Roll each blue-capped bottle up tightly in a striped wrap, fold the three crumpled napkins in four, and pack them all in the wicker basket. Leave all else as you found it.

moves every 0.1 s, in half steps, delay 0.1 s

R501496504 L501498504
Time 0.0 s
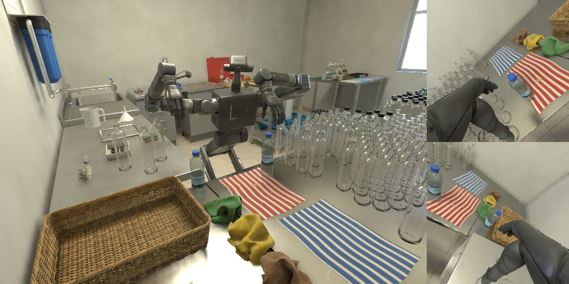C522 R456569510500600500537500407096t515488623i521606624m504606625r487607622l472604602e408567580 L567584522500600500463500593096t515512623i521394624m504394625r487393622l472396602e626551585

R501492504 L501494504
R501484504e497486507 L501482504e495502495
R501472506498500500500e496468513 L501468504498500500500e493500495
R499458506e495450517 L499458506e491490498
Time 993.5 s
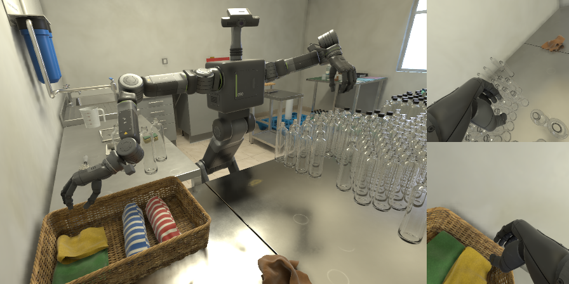C522 R394605391462589476425455452027t515526624i521568625m504568625r488568621l472570609e416533481 L630544492500600500468500595031t515476624i521430625m504430625r487429622l472427609e657513585

R586472491503482495500i500501500m500501500r500501500l500501500
R590472490503482495500
R592474490503482495500t500499500
R594480489505480495500
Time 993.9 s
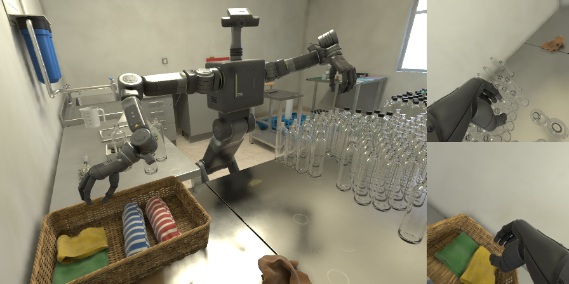C522 R410600389468591474429458443028t515526624i521568625m504568625r488569622l473571609e415532482 L630544492500600500468500595031t515476624i521430625m504430625r487429622l472427609e657513585

R596484489505480495500
R594490491505482495500
R594494491505480495500m500501500r500501500
R594498491505480497500
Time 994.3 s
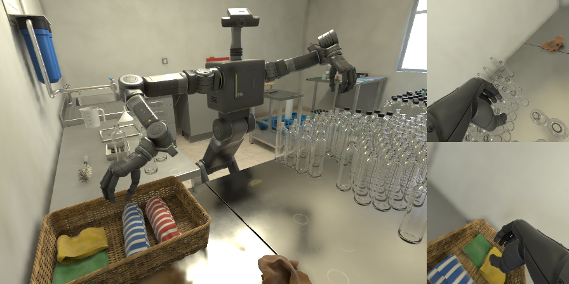C522 R430597387475593473436463432028t514525624i521569625m504569625r488569622l473571609e417533479 L630544492500600500468500595031t515476624i521430625m504430625r487429622l472427609e657513585

R594500491505480497500
R596502491505480497500
R596502491505478497500
R592502492505478497500
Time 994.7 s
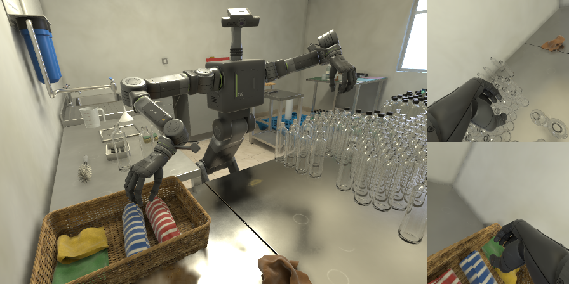C522 R449598385480594473446467423029t514525624i521569625m504569625r488570622l473571609e420534474 L630544492500600500468500595031t515476624i521430625m504430625r487429622l472427609e657513585

R592504492505478497500t501499500i500501500l500501500
R594504491505478497500
R596506491505478497500
R594506491505478497500
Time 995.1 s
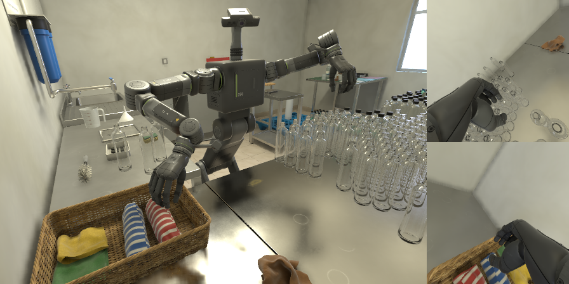C522 R467599383486596475458471414030t515524624i521569625m504569625r488570622l473572609e426537467 L630544492500600500468500595031t515476624i521430625m504430625r487429622l472427609e657513585

R592508492504478497500e538504464
R594508491504478497500e543506463
R594508489504478497500e544508465
R594510491505480497500e550512463
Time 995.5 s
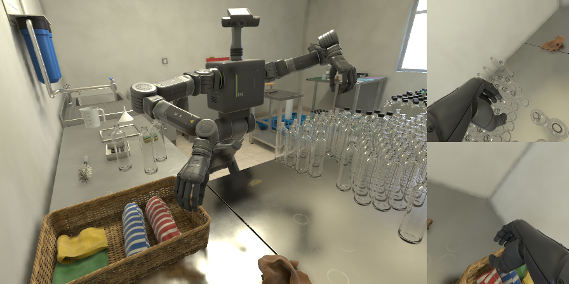C522 R486601381492597476471475408030t515524624i521569625m504569625r488570622l473572609e434538460 L630544492500600500468500595031t515476624i521430625m504430625r487429622l472427609e657513585

R592510490505480497500t500499500m500501500l500501500
R591512488505480497500
R589514488504480499500
R591520488504482499500
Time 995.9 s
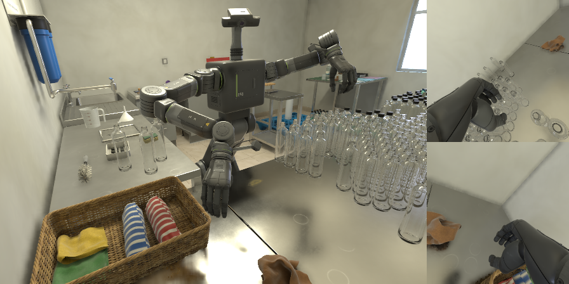C522 R505604378497598479484479404031t515524624i521569625m504570626r488570622l473573609e444541453 L630544492500600500468500595031t515476624i521430625m504430625r487429622l472427609e657513585

R589526486506482499500i500501500r500501500
R585534485505484497500
R581538486504484499500
R577544487504486499500e571520479
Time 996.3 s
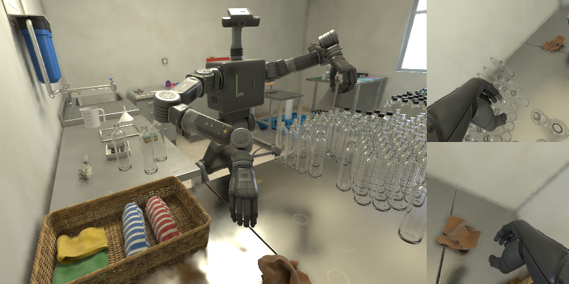C522 R523611375500599483495483402032t515523624i521570625m504570626r488571622l473573609e456544447 L630544492500600500468500595031t515476624i521430625m504430625r487429622l472427609e657513585

R575550487504486499500e574520483
R573552485504486499500
R571556488504486501500
R565552487504488501500
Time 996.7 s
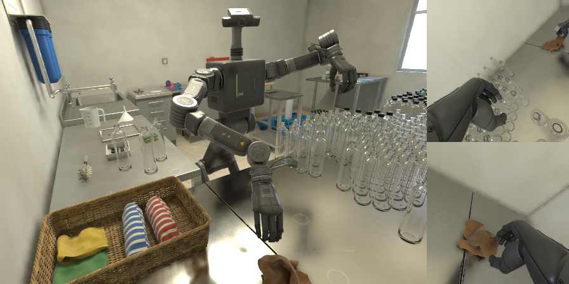C522 R538621372501599487505487401032t515523624i521570625m504570626r488571622l473573609e471549444 L630544492500600500468500595031t515476624i521430625m504430625r487429622l472427609e657513585

R557546489504490499500
R543536491502492500500
R531526494500494500500
R516514497
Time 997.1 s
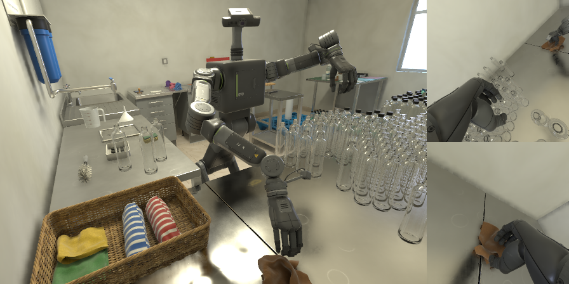C522 R549631370501599490512490401032t515523624i521570625m504570626r488571622l473573609e485555444 L630544492500600500468500595031t515476624i521430625m504430625r487429622l472427609e657513585

hold
hold
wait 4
R496498503
hold
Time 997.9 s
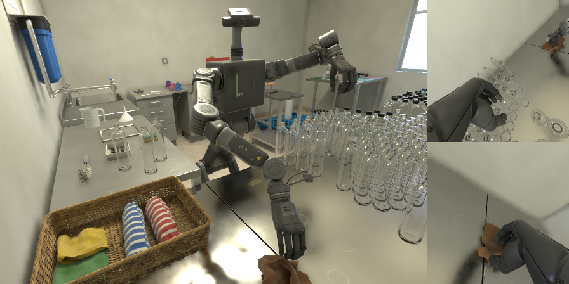C522 R550632369501599489513489401032t515523624i521570625m504570626r488571622l473573609e489557444 L630544492500600500468500595031t515476624i521430625m504430625r487429622l472427609e657513585

hold
hold
R500502498502500500500
R499510496504500501500 L498498502
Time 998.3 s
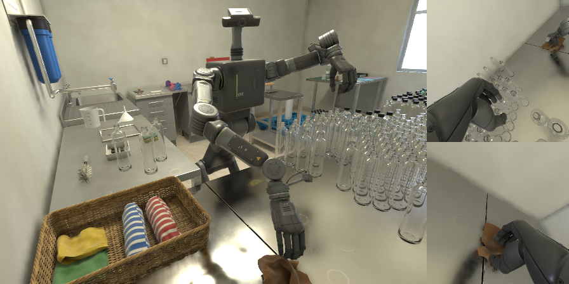C522 R550632369501599489513489401032t515523624i521570625m504570626r488571622l473573609e488557444 L630544492500600500468500595031t515476624i521430625m504430625r487429622l472427609e657513585

R501520494506500501500
R503526493506500501500
R501532494
R501536496502500500500
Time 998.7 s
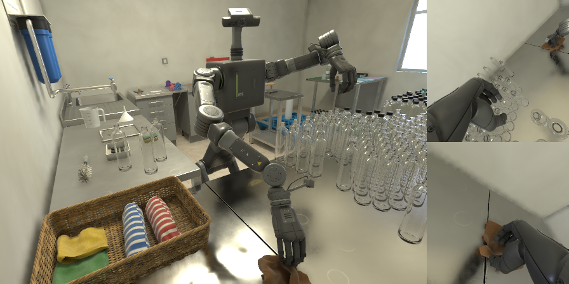C522 R550637368501600494513494401032t515523624i521570625m504570626r488571622l473573609e493559445 L630544492500600500468500595031t515476624i521430625m504430625r487429622l472427609e657513585

R498536498502500500500
R498534500
R498524500
R500518502
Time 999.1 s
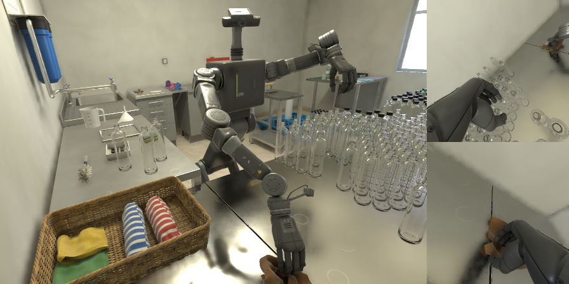C522 R550644367501600495513495401032t515523624i521570625m504570626r488571622l473573609e498563448 L630544492500600500468500595031t515476624i521430625m504430625r487429622l472427609e657513585

R500506502
hold
hold
Rm501501500
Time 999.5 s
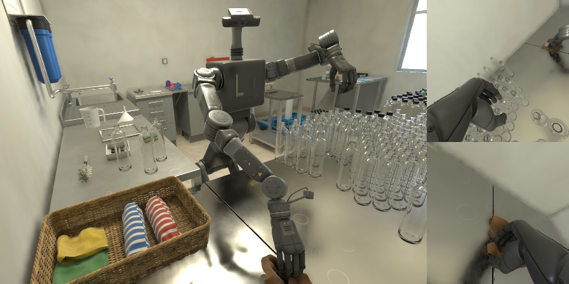C522 R550646367501600495513495401032t515523624i521570625m504570625r488571622l473573609e501565449 L630544492500600500468500595031t515476624i521430625m504430625r487429622l472427609e657513585

R498500502
Rt500504500i500495500m500495500r500495500l500496500
Rm500496500
Rt500504500i500495500m500496500r500495500l500495500
Rt500503500i500495500m500496500r500495500l500495500
Rt500503500i500495500r500495500l500495500
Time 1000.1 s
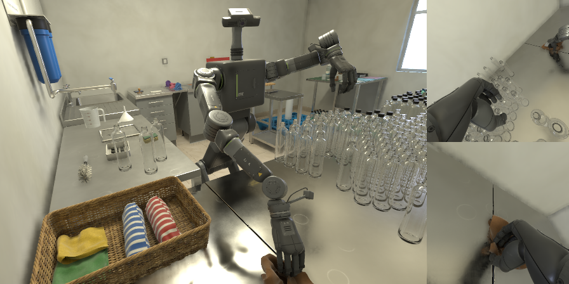C522 R550646367501600495513495401023t515528624i521565625m504566625r488565622l473568609e501565449 L630544492500600500468500595031t515476624i521430625m504430625r487429622l472427609e657513585

Rt500503500i500495500m500496501r500495500l500494500
Rt500504500i500495500m500497501r500495500l500494500
Ri500495500m500496501r500495500l500494500
Rt500504500i500494500m500496500r500495500l500494500
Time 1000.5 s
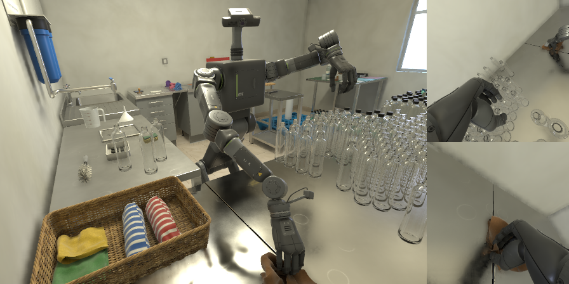C522 R550646367501600495513495401014t516531624i521559626m504560625r488559622l473560610e501565449 L630544492500600500468500595031t515476624i521430625m504430625r487429622l472427609e657513585

Rt499504500i500494500m500496500r500495500l500494500
Rt499504500i500494499m500496500r500494500l500494500
Rt500505500i500494499m500496501r500494500l500494500
Rt500505500i500495499m500496501r500494500l500495500
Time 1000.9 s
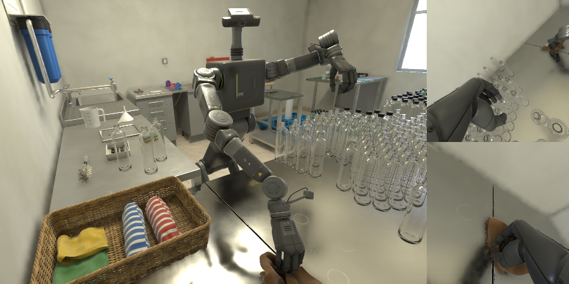C522 R550646367501600495513495401004t515535624i521552625m504555625r487553622l472553610e501565449 L630544492500600500468500595031t515476624i521430625m504430625r487429622l472427609e657513585

Rt500506500i500496499m500496501r500495499
Rt500507499i500496499m500495500
Rt500503499m500495500
Rt501516495i499493497m500496498
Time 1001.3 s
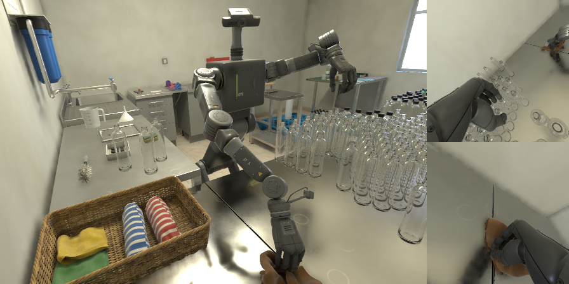C522 R550646367501600495513495401000t515536626i522551626m504551626r487547621l473549610e501565449 L630544492500600500468500595031t515476624i521430625m504430625r487429622l472427609e657513585

Rt503528489i498487494m501494496
Rt504537483i497482492m501492495
hold
hold
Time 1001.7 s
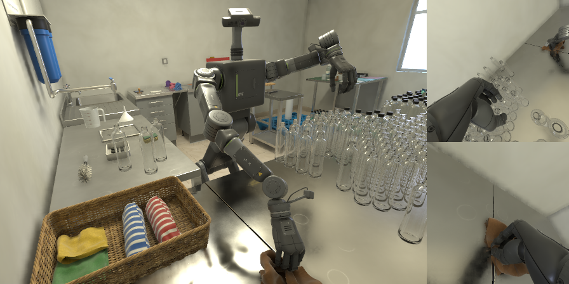C522 R551646367501600495513495401000t515539625i522550626m504550625r487547621l473549610e501565449 L630544492500600500468500595031t515476624i521430625m504430625r487429622l472427609e657513585

hold
Rm500491496
R496498501
R496490501i497481491
R496478503t504534484
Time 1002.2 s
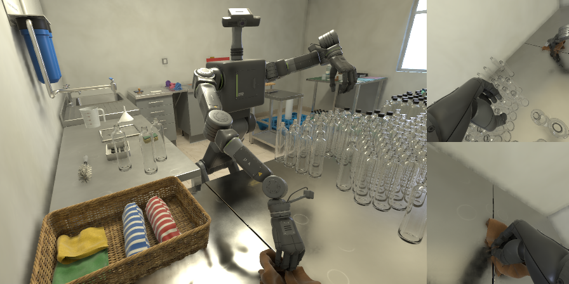C522 R550646367501600495513495401000t515540625i522550626m503548625r487547621l473549610e501565449 L630544492500600500468500595031t515476624i521430625m504430625r487429622l472427609e657513585

R496464503502500500500
R497452505e474466483
R497444507502500500500
R496440509502500500500
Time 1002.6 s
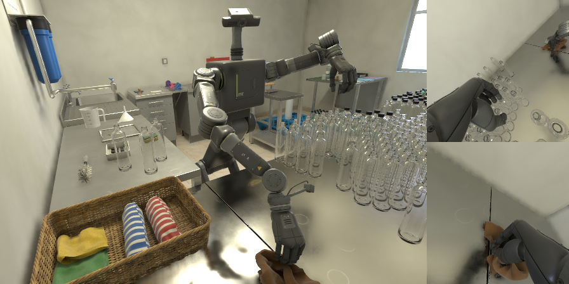C522 R550639368501600496513496401000t515541625i522551626m502548625r487547621l473549610e496561447 L630544492500600500468500595031t515476624i521430625m504430625r487429622l472427609e657513585

R496440511504498499500
R496438513
R496440513504498499500
R497440515504498499500
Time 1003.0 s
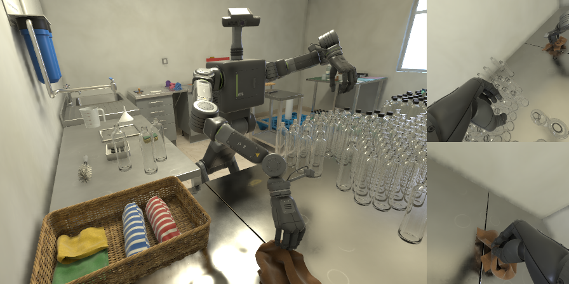C522 R550627370501600497514497401000t515541625i522552626m502548625r487547621l473549610e489554444 L630544492500600500468500595031t515476624i521430625m504430625r487429622l472427609e657513585

R498442519502496498500
R498442521502496498500
R498442521502496500500e469468498
R498444523504496499500e475468497
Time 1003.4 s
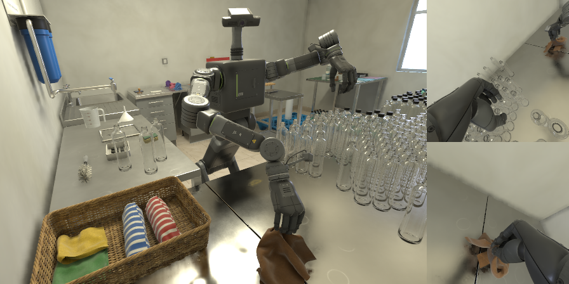C522 R549616373503600499516498401000t515541625i522552626m502548625r487547621l473549610e481549443 L630544492500600500468500595031t515476624i521430625m504430625r487429622l472427609e657513585

R498450523504494499500e475472499
R498456521
R497466517502496498500
R498476513
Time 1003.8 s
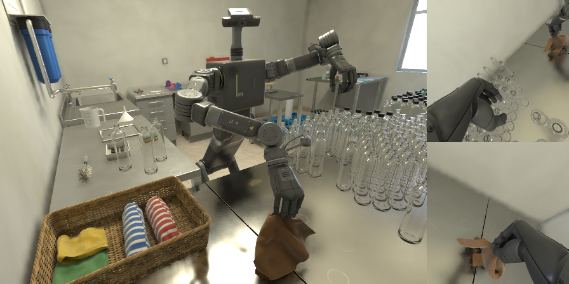C522 R549607377503600501519500402000t515542625i522552626m502548625r487547621l473549610e477543442 L630544492500600500468500595031t515476624i521430625m504430625r487429622l472427609e657513585

R497486507
R501492504
hold
R500498502
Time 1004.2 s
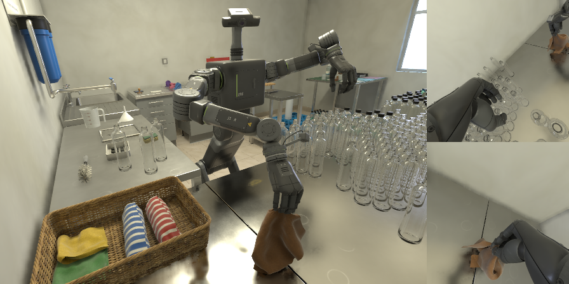C522 R549604378504600501520500402000t515542625i522552626m502548625r487547621l473549610e475542442 L630544492500600500468500595031t515476624i521430625m504430625r487429622l472427609e657513585

hold
hold
R499486506
R498470511500498500500
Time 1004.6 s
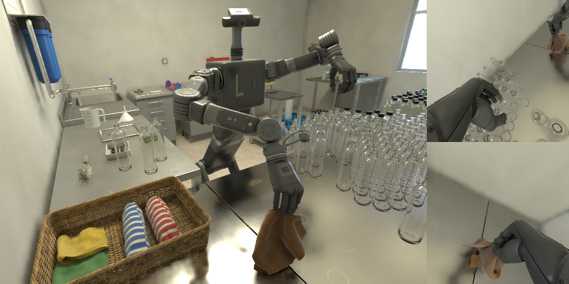C522 R549605378504600501520500402000t515542625i522552626m502548625r487547621l473549610e475542442 L630544492500600500468500595031t515476624i521430625m504430625r487429622l472427609e657513585

R499452516502496500500
R500442522504496499500
R501430526504496499500
R500422529504494499500e484466501
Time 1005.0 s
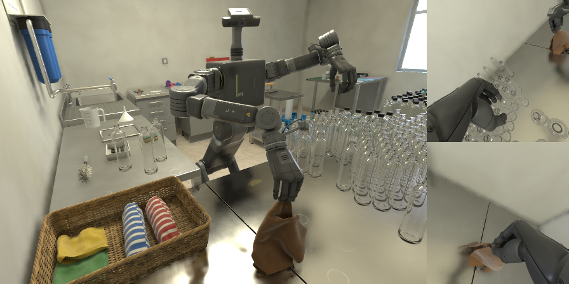C522 R549595381504600502522502402000t515542625i522552626m502548625r487547621l473549610e472539442 L630544492500600500468500595031t515476624i521430625m504430625r487429622l472427609e657513585

R502420532504494499500e482464504
R502422532504494499500e486466503
R503422534504494499500
R503422534504494499500
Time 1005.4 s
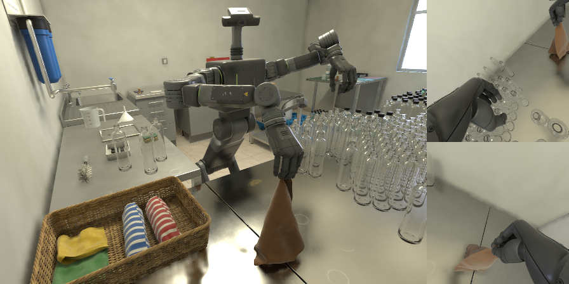C522 R550580387505600505526503404000t515542625i522552626m502548625r487547621l473549610e469532443 L630544492500600500468500595031t515476624i521430625m504430625r487429622l472427609e657512585

R503420536504494499500
R504422538506494499500
R506422538506494499500
R506424538504494499500
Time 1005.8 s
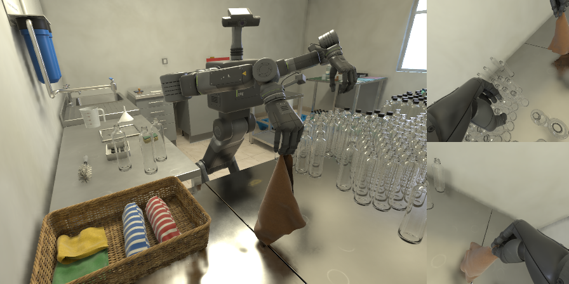C522 R550564395505600508530506405000t514542625i522552626m502548625r487547621l473549610e467527443 L630544492500600500468500595031t515476624i521430625m504430625r487429622l472427609e657513585

R508424539504492499500e503466504
R506424542504492499500
R506424542504494499500
R509426543504494499500
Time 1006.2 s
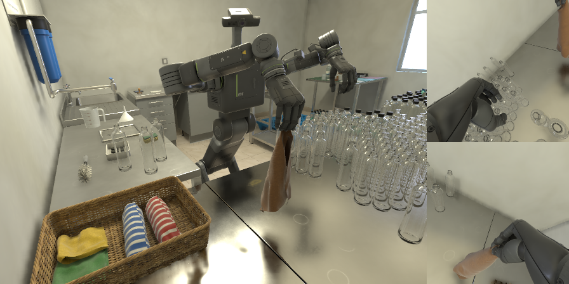C522 R552550402506599511535508407000t514542624i522552626m502548625r487547621l473549610e467521444 L630544492500600500468500595031t515476624i521430625m504430625r487429622l472427609e657513585

R511428543504494499500
R511428545504492499500
R509428545504492497500
R510428547505494497500e512462508
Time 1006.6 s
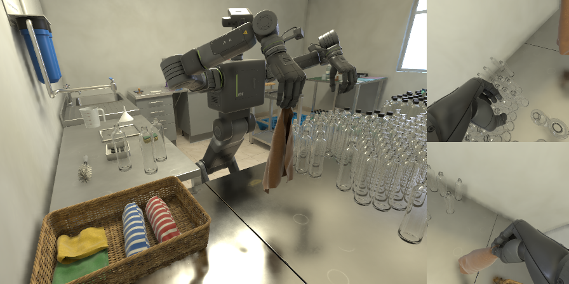C522 R554535411506599514539510408000t514542624i522552626m502548625r487547621l473549610e470515445 L630544492500600500468500595031t515476624i521430625m504430625r487429622l472427609e657513585

R511428547506494499500e518458509
R511430547504494499500e522462508
R511436545504492499500
R510444541504494499500
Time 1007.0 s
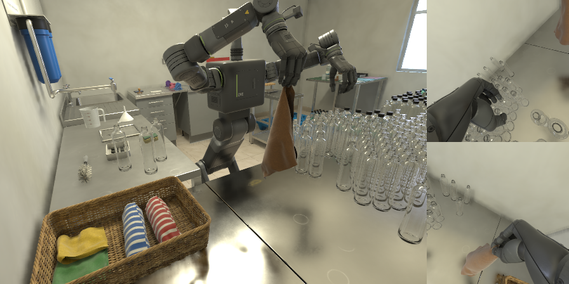C522 R556522420507598517543512411000t514542624i522552626m502549625r487547621l473549610e473508446 L630544492500600500468500595031t515476624i521430625m504430625r487429622l472427609e657513585

R509454533
R505466525502496500500
R501480514
hold
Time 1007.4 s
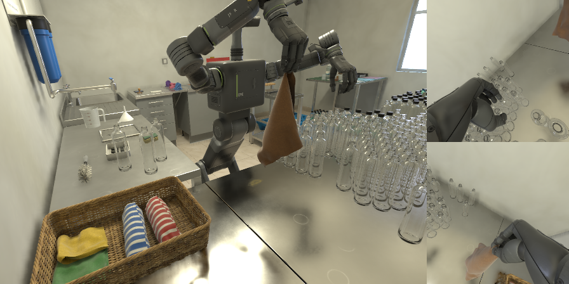C522 R558513426506598519546514412000t514542624i522552626m502549625r487547621l473549610e476504447 L630544492500600500468500595031t515476624i521430625m504430625r487429622l472427609e657513585

hold
hold
B500500499
B495501490
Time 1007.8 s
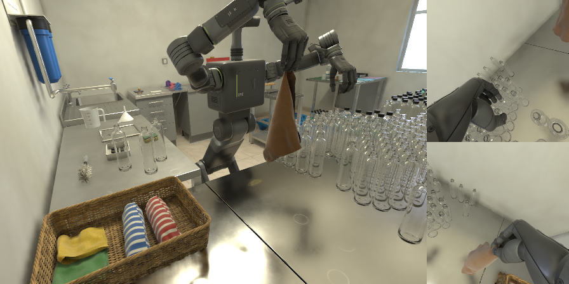C522 R558513426506598519546514412000t514542624i522552626m502549625r487547621l473549610e476503447 L630544492500600500468500595031t515476624i521430625m504430625r487429622l472427609e657513585

B487502473
R495496507 B479504457
B476505449
B477504453
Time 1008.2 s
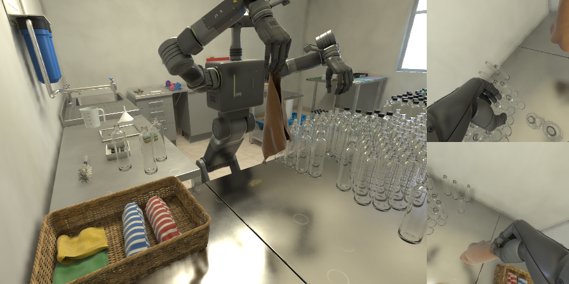C522 R544514429508598519538514409000t514542624i522552626m502549625r487547621l473549610e467503456 L622545489500600500476500597031t515477624i521430625m504430625r487429622l472427609e657513581

B484502467
hold
hold
hold
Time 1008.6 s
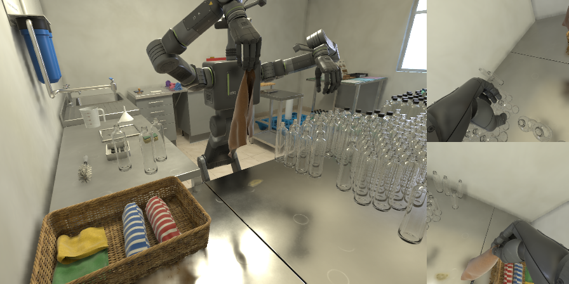C522 R531512436510598517531513406000t514542624i522552626m502549625r487547621l473549610e454503469 L613544489500600499484501599031t515477624i521430625m504430625r487429622l472427609e656513574

hold
L497496507500500500500
hold
hold
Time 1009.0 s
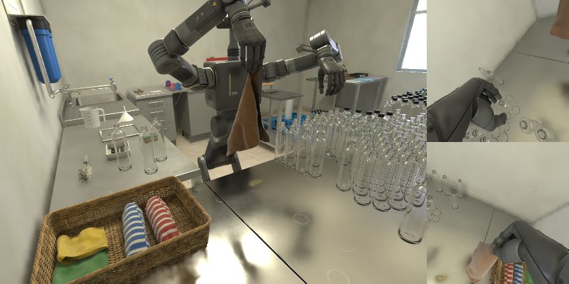C522 R532513433509598518531514406000t514542624i522552626m502549625r487547621l473549610e455503468 L614545487500600500484500599031t515477624i521430625m504430625r487429622l472427609e656513574

hold
hold
hold
hold
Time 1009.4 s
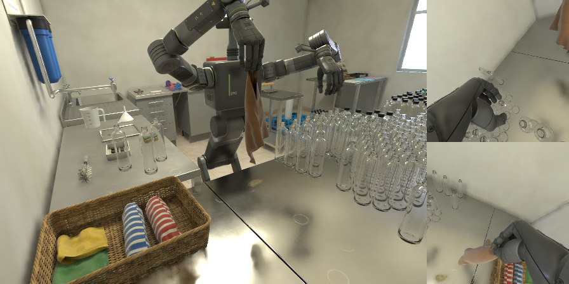C522 R532513434509598518531514406000t514542624i522552626m502549625r487547621l473549610e455503468 L614544487500600500484500599031t515477624i521430625m504430625r487429622l472427609e656513574

hold
hold
hold
hold
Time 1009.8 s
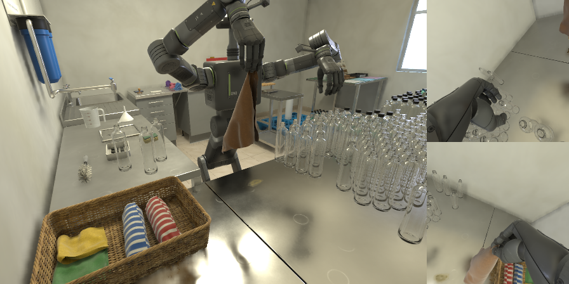C522 R532513434509598518531514406000t514542624i522552626m502549625r487547621l473549610e455503468 L614544487500600500484500599031t515477624i521430625m504430625r487429622l472427609e656513574

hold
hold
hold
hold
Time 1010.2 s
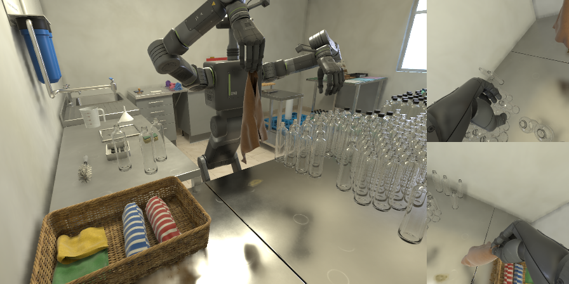C522 R532513434509598518531514406000t514542624i522552626m502549625r487547621l473549610e455503468 L614544487500600500484500599031t515477624i521430625m504430625r487429622l472427609e656513574

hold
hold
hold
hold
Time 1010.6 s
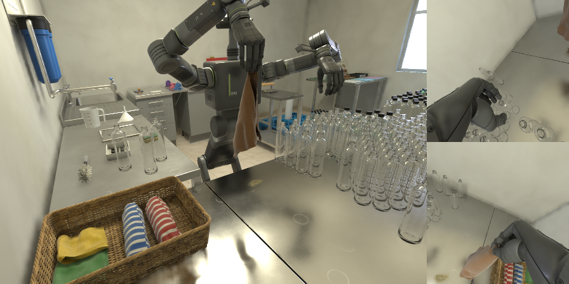C522 R532513434509598518531514406000t514542624i522552626m502549625r487547621l473549610e455503468 L614544487500600500484500599031t515477624i521430625m504430625r487429622l472427609e656513574

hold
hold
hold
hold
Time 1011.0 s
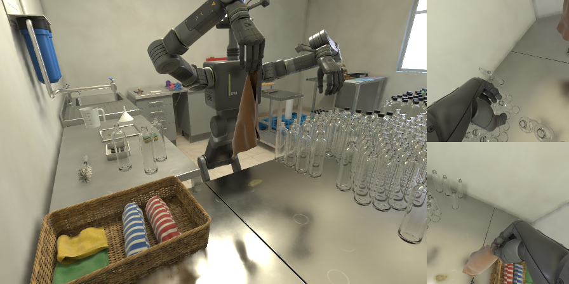C522 R532513434509598518531514406000t514542624i522552626m502549625r487547621l473549610e455503468 L614544487500600500484500599031t515477624i521430625m504430625r487429622l472427609e656513574

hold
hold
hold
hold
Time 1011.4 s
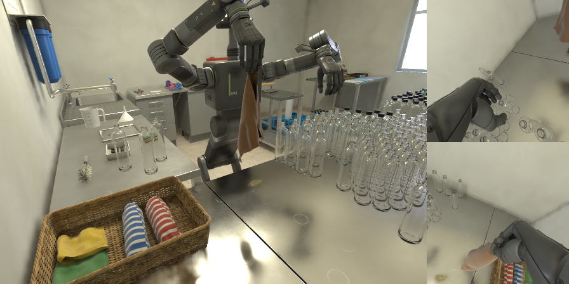C522 R532513434509598518531514406000t514542624i522552626m502549625r487547621l473549610e455503468 L614544487500600500484500599031t515477624i521430625m504430625r487429622l472427609e656513574

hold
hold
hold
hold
